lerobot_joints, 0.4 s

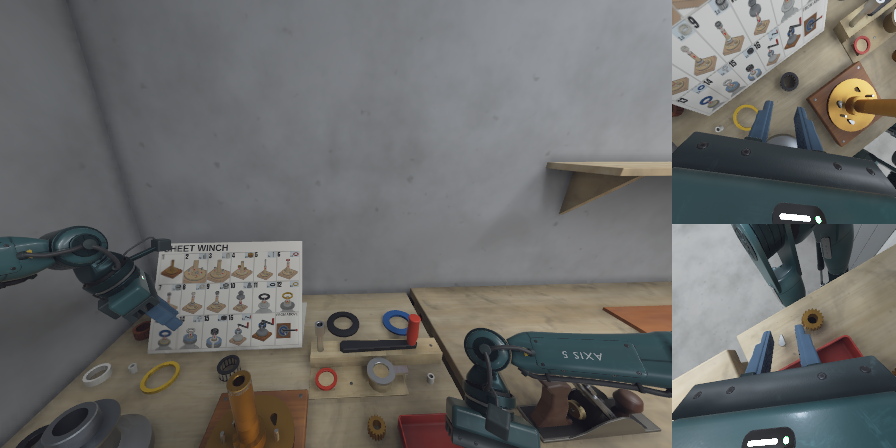R joints 94 83 -121 125 -66 79 -114, 204 -279 61, -52 37 -77, 56 83 2, 31. L joints 116 39 -123 81 -52 57 -36, 574 183 205, 18 -38 -91, -89 -45 1, 31. Torso joints 433. Base. Head -18 19. Camera 118 -28 543, 90 -28 -33, -30 -95 0
{"right_j1.pos": 94.0, "right_j2.pos": 83.3, "right_j3.pos": -121.4, "right_j4.pos": 124.9, "right_j5.pos": -66.5, "right_j6.pos": 79.1, "right_j7.pos": -113.6, "right_grip.pos": 28, "left_j1.pos": 116.0, "left_j2.pos": 39.0, "left_j3.pos": -123.4, "left_j4.pos": 81.0, "left_j5.pos": -52.1, "left_j6.pos": 57.0, "left_j7.pos": -35.6, "left_grip.pos": 28, "t1.pos": 432.8, "forward.pos": 0.0, "left.pos": 0.0, "turn_left.pos": 0.0, "pan.pos": -17.5, "tilt.pos": 19.5}

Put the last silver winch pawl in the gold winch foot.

{"right_j1.pos": 92.2, "right_j2.pos": 82.2, "right_j3.pos": -122.2, "right_j4.pos": 123.4, "right_j5.pos": -68.2, "right_j6.pos": 79.6, "right_j7.pos": -117.9, "right_grip.pos": 28, "left_j1.pos": 116.0, "left_j2.pos": 39.0, "left_j3.pos": -123.4, "left_j4.pos": 81.0, "left_j5.pos": -52.1, "left_j6.pos": 57.0, "left_j7.pos": -35.6, "left_grip.pos": 28, "t1.pos": 432.8, "forward.pos": 0.2, "left.pos": 0.2, "turn_left.pos": 0.0, "pan.pos": -17.5, "tilt.pos": 19.5}
